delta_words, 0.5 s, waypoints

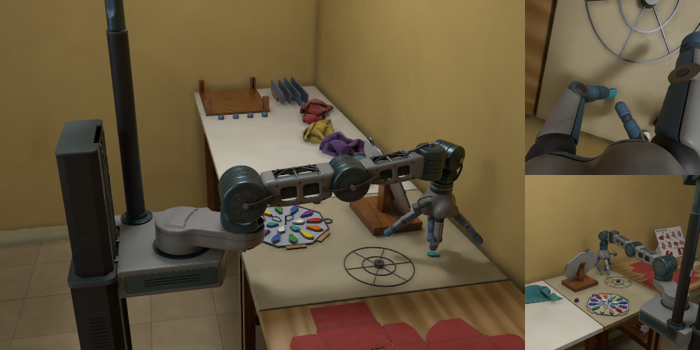R 475 833 1368, -2 100 0, 13 0 99, 21, tips 0 -20 157, 124 0 138, 0 20 157, -124 0 138. Base. Camera 884, 0 42 91, 100 0 0

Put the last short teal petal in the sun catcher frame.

R right 4 down 6 away 1 cw 1 tipright 1 open 1t500500500i500500500m500500500r500500501 B500500500
